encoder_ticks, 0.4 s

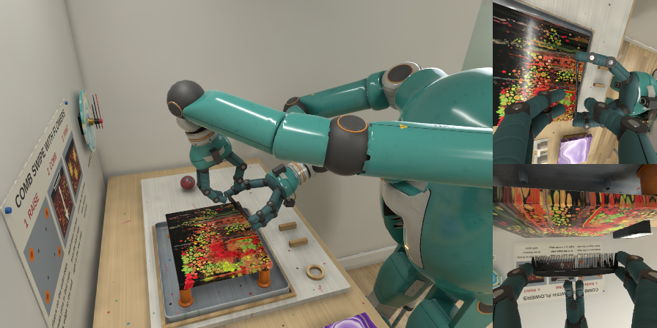R joints 64 47 -75 128 -8 -72 -5, 498 -26 158, 88 35 -33, -37 93 -1, 116, tips 0 -68 146, 12 65 147, -12 65 147. L joints 102 14 -58 32 -85 107 -118, 531 -18 210, -32 -13 -94, -88 -33 35, 25, tips 0 22 145, 12 -21 146, -12 -20 146. Torso joints 475. Base. Camera 558 630 613, -9 -88 -46, -99 10 1
2781,2586,1199,3505,1957,1231,1994,116,0,-68,146,12,65,147,-12,65,147,3204,2204,1388,2407,1084,3269,709,25,0,22,145,12,-21,146,-12,-20,146,475,0,0,2048

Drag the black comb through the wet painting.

2780,2585,1199,3505,1954,1229,1993,101,0,-53,149,12,55,149,-12,53,149,3190,2217,1389,2444,1085,3264,730,26,0,22,145,12,-22,147,-12,-21,146,475,0,0,2048
